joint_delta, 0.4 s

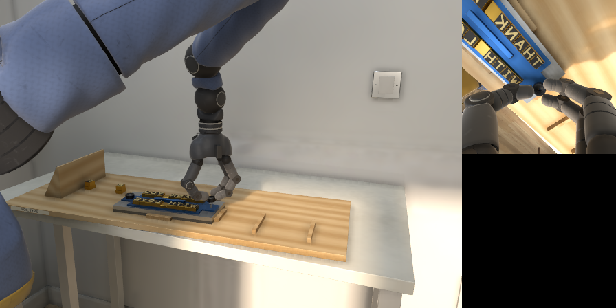R joints 130 37 -139 124 -55 13 -157, 642 -239 62, 1 0 -100, 82 -57 1, 13, tips 0 -20 158, 15 17 160, -15 15 160. Torso joints 628. Base. Camera -232 -723 447, 87 42 -26, 44 -90 1

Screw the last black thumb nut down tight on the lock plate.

R475516527498474487494487t500502499i500497499m500497498 B500500500
